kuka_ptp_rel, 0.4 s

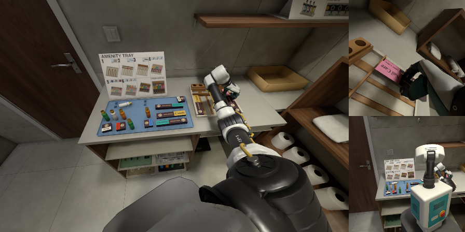R joints 39 42 58 -10 -102 88, 401 -686 76, -5 -9 -99, -46 -88 10, 31, tips 15 25 125, 22 71 127, 4 70 128, -10 40 66, -21 39 60. Torso joints 332. Base. Head -32 47. Camera 82 -48 579, 55 -36 -76, -52 -85 2

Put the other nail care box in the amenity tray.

PTP_REL {A1 -0.68, A2 -0.67, A3 -2.20, A4 0.67, A5 2.56, A6 1.06}
GRIP(15.7)
